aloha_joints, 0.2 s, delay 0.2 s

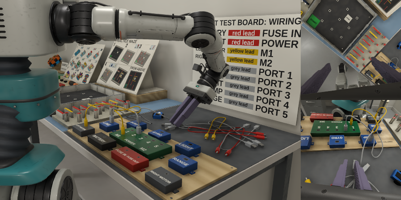R joints 74 85 -105 68 -50 96 37, 252 -495 35, -32 63 -71, 89 46 0, 21. L joints 122 1 -96 69 -58 97 -111, 439 -43 330, 0 0 -100, 0 -100 0, 128. Torso joints 336. Base. Camera -709 -447 364, 97 4 -25, 4 -100 0
[2.132, 0.018, -1.670, 1.206, -1.015, 1.690, -1.946, 1.00, 1.294, 1.482, -1.836, 1.185, -0.871, 1.678, 0.643, 0.17, 0.336, 0.000, 0.000, 0.000]

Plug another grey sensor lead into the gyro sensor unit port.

[2.131, 0.014, -1.671, 1.200, -1.016, 1.692, -1.948, 1.00, 1.263, 1.423, -1.841, 1.137, -0.846, 1.651, 0.633, 0.17, 0.336, 0.000, 0.000, 0.000]
